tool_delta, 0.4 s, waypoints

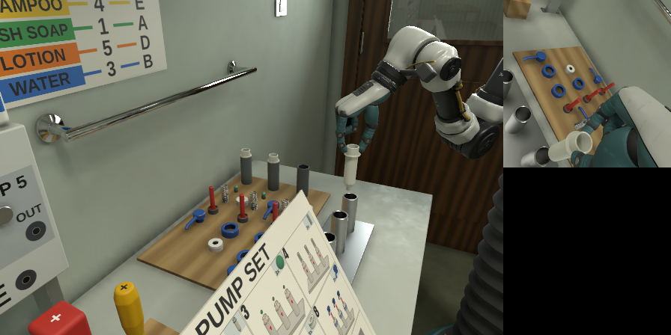R 209 290 704, 0 100 1, -100 0 -5, 11, tips 15 29 124, 15 64 125, 7 45 63, -10 42 56, -22 41 51. Base. Camera 515, -1 43 90, 100 3 0

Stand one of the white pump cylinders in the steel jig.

R509496546501501494489t502517495i503484495m500499501r500500500l501499501 B500500500
